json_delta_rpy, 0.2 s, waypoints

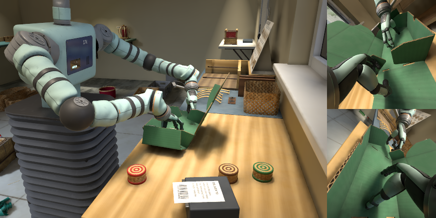R 471 -15 812, 2 2 -100, 49 87 3, 81, tips 12 -9 104, 17 84 106, 3 88 104. L 519 164 832, -2 -16 -99, -43 89 -14, 22, tips 14 -15 90, 13 -63 91, 5 -37 62. Base. Camera 702 -930 1279, -25 90 -35, 96 26 -2

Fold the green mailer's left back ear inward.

{"right": {"position": {"x": -0.8, "y": -2.2, "z": -9.8}, "rotation": {"roll": -0.4, "pitch": 0.5, "yaw": 0.0}, "grip": 0.97, "thumb": {"thumb_x": 1.0, "thumb_y": 3.4, "thumb_z": 1.0}, "index": {"index_x": 0.0, "index_y": 0.4, "index_z": -0.1}, "middle": {"middle_x": 0.0, "middle_y": -2.9, "middle_z": 1.3}}, "left": {"position": {"x": 9.7, "y": -28.6, "z": -1.7}, "rotation": {"roll": 6.4, "pitch": -10.8, "yaw": -13.5}, "thumb": {"thumb_x": 1.2, "thumb_y": -1.0, "thumb_z": 0.1}, "index": {"index_x": 0.1, "index_y": -0.1, "index_z": 0.3}, "middle": {"middle_x": 0.0, "middle_y": 0.1, "middle_z": 0.1}}, "base": {"forward": 0.4, "left": 0.0, "turn_left": 0.0}}
